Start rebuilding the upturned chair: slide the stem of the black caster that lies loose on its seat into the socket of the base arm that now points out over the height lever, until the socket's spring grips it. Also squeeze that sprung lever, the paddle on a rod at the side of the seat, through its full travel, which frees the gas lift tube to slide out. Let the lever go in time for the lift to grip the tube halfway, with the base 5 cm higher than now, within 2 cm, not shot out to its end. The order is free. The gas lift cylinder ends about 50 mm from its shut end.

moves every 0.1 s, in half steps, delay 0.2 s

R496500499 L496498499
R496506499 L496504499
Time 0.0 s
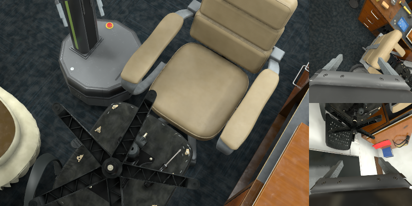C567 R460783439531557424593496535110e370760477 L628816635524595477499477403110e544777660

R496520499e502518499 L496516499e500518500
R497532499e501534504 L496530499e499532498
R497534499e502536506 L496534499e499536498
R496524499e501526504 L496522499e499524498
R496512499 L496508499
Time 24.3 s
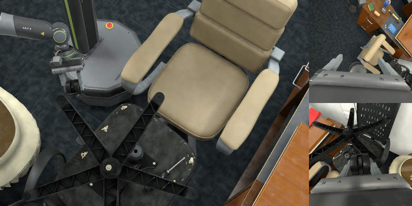C567 R445848405519575437402516489049e366781444 L628765635524595477499477403110e544726660

hold
hold
hold
hold
hold
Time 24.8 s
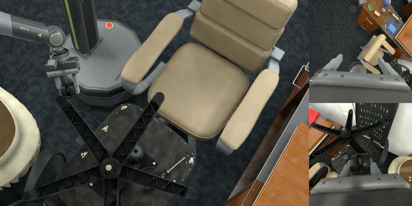C567 R442848403519575437402516489049e367772441 L628765635524595478499477403110e544726661

hold
R497498503
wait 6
L496498501
hold
R492500501
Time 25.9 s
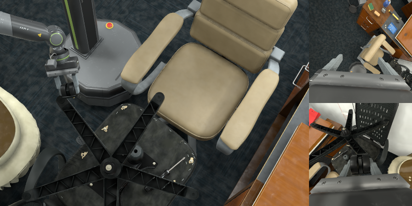C567 R442848403519575437402516489049e367772441 L628765635524595477499477403110e544726660

R481504500
R466508499
R449514498
R443518500
R452520501
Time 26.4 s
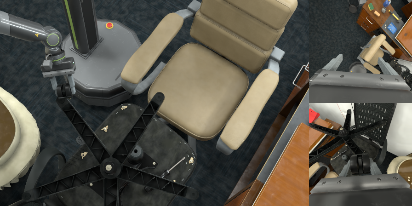C567 R437850402519575437402516489049e367767440 L628765635524595478499477403110e544726660

R469516502501500502500
R486512503
R494506502500500500500
R499502503
hold
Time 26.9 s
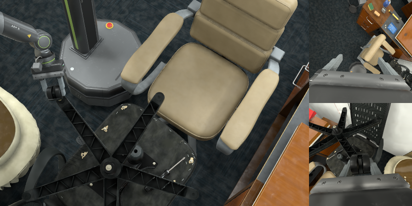C567 R428854403519575437402515489049e366762441 L628765635524595477499477403110e544726660

hold
R498498501
hold
hold
hold
hold
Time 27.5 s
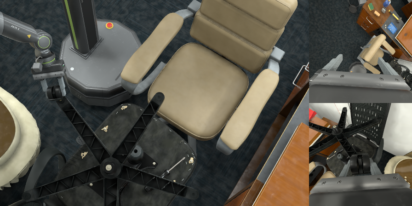C567 R428855403519575437402515489049e365763442 L628765635524595478499477403110e544726660

hold
R500504500
R501510502
R501510502
R499508503
R499504496
R501498489
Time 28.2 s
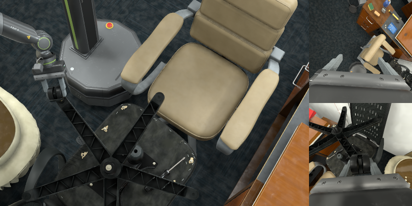C567 R429856403519575437402515489049e363769445 L628765635524595478499477403110e544726660

R499498485
R499500485
R500500487
R501502489
R501504489
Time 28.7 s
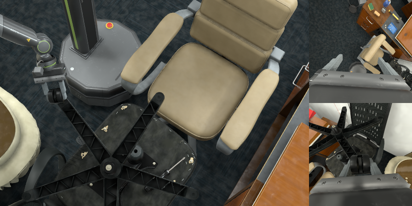C567 R429857400519575437402515489049e363770445 L628765635523595478499477403110e544726660

R500504487
R500506487
R501508489
R500508494
R501508497
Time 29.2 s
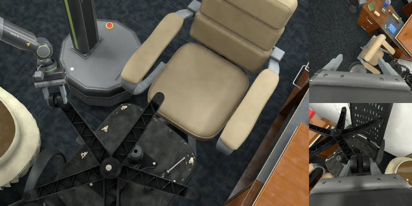C567 R430859396519575437402515489049e363774446 L628765635524595477499477403110e544726660

R500504500
hold
hold
R501524515
R502542525
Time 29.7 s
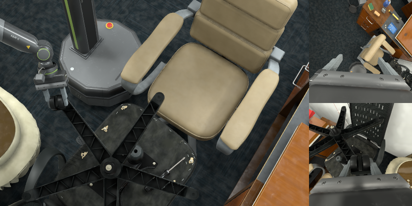C567 R430860395519575437402515489049e362778448 L628765635524595478499477403110e544726660

R499520511
R491504497
R489502493
R494498496 L494496500
hold
